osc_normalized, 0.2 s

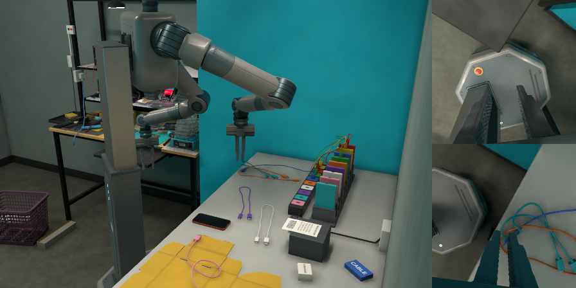R 426 -87 887, 0 0 -100, 86 -50 0, 13. L 85 329 736, -4 -23 -97, 99 -16 0, 40. Base. Camera -393 -1644 1605, 38 86 -35, 91 -41 0

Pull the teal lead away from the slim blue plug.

[-0.002, 0.011, -0.006, 0.003, 0.012, -0.029, 0.80, 0.000, 0.000, 0.000, 0.000, 0.000, 0.000, 0.37, 0.000, 0.000, 0.000]
